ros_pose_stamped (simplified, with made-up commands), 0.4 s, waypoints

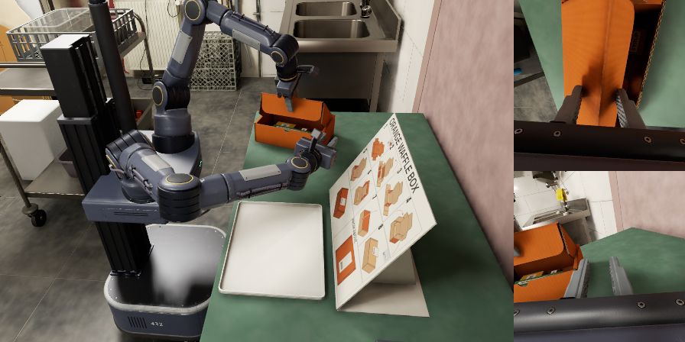R 625 -71 133, 42 91 -6, 90 -42 -13, 26. L 510 134 154, 11 34 -93, -29 -88 -36, 44. Base. Camera 547 -1113 744, -11 81 -57, 99 11 -4
right_pose: {position: {x: 0.6246, y: -0.0707, z: 0.1331}, orientation: {x: -0.636, y: -0.353, z: -0.554, w: 0.405}}
right_gripper: {position: 0.0260}
left_pose: {position: {x: 0.5105, y: 0.1344, z: 0.1539}, orientation: {x: -0.970, y: 0.157, z: -0.030, w: 0.181}}
left_gripper: {position: 0.0435}
base: {forward: 0.0000, left: 0.0000, turn_left: 0.000}

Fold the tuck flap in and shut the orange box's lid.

right_pose: {position: {x: 0.6211, y: -0.1912, z: 0.1410}, orientation: {x: -0.652, y: -0.182, z: -0.589, w: 0.442}}
left_pose: {position: {x: 0.5049, y: 0.1176, z: 0.1230}, orientation: {x: -0.937, y: 0.151, z: -0.053, w: 0.309}}
left_gripper: {position: 0.0429}
base: {forward: 0.0001, left: 0.0000, turn_left: 0.000}
